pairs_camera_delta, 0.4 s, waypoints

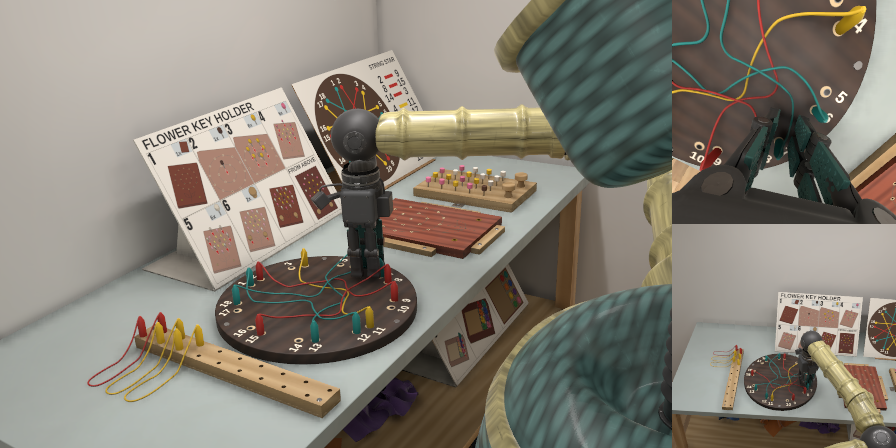R 55 68 1316, 9 92 38, 26 -39 88, 23. Camera 618, -6 -92 -39

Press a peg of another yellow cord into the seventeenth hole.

position x=-14 y=-39 z=-25 rotation rx=-0.3 ry=-2.8 rz=-1.2
